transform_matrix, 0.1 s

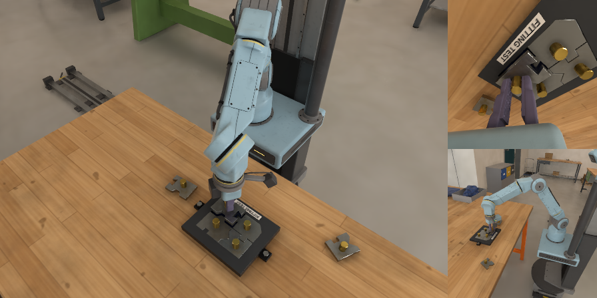R 534 286 51, 0 0 -100, 54 84 0, 15. Base. Camera 886 582 714, -52 -46 -72, -65 76 -1
matrix: -0.839 0.543 -0.004 0.534 0.543 0.839 0.002 0.286 0.005 -0.001 -1.000 0.051; gripper: 0.015
base: 0.000 0.000 0.000

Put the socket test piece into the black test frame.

matrix: -0.840 0.543 -0.004 0.534 0.543 0.840 0.002 0.286 0.004 -0.001 -1.000 0.049; gripper: 0.000
